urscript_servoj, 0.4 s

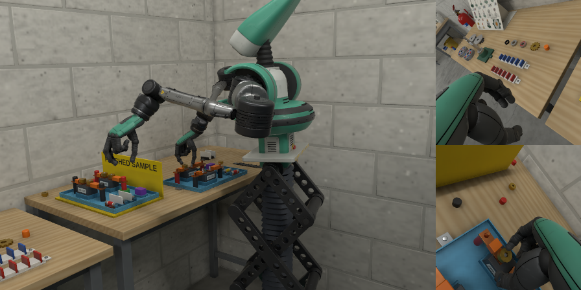R joints 101 29 -116 127 -132 72 -76, 362 -10 92, -9 -1 -100, 99 11 -9, 22, tips 15 21 124, 15 72 124, 6 44 74, -10 40 66, -21 39 59. L joints 109 120 -97 134 57 -81 59, 311 499 224, 0 0 -100, -71 -71 0, 36, tips 15 -21 125, 23 -72 126, 7 -72 126, -10 -40 66, -22 -39 59. Torso joints 325. Base. Camera -405 1479 502, 38 -90 -20, -92 -38 -3
servoj([1.7580, 0.5008, -2.0264, 2.2139, -2.2961, 1.2637, -1.3333]) # right
rq_move(197) # right
set_thumb([0.015, 0.021, 0.124]) # right
set_index([0.015, 0.072, 0.124]) # right
set_middle([0.006, 0.044, 0.074]) # right
set_ring([-0.010, 0.040, 0.066]) # right
set_little([-0.021, 0.039, 0.059]) # right
servoj([1.8999, 2.0990, -1.6950, 2.3443, 1.0030, -1.4155, 1.0290]) # left
rq_move(159) # left
set_thumb([0.015, -0.021, 0.125]) # left
set_index([0.023, -0.072, 0.126]) # left
set_middle([0.007, -0.072, 0.126]) # left
set_ring([-0.010, -0.040, 0.066]) # left
set_little([-0.022, -0.039, 0.059]) # left
set_torso([0.325])
set_base([0.000, 0.000, 0.0000])

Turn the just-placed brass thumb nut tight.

servoj([1.6243, 0.2443, -1.8903, 1.9523, -1.9676, 1.7441, -0.5264]) # right
set_index([0.015, 0.073, 0.125]) # right
set_little([-0.021, 0.040, 0.059]) # right
servoj([1.8959, 2.0980, -1.6970, 2.3446, 1.0005, -1.4122, 1.0322]) # left
rq_move(160) # left
set_middle([0.007, -0.073, 0.126]) # left
set_ring([-0.010, -0.040, 0.065]) # left
set_little([-0.022, -0.039, 0.060]) # left
set_torso([0.326])
set_base([0.000, 0.000, -0.0002])
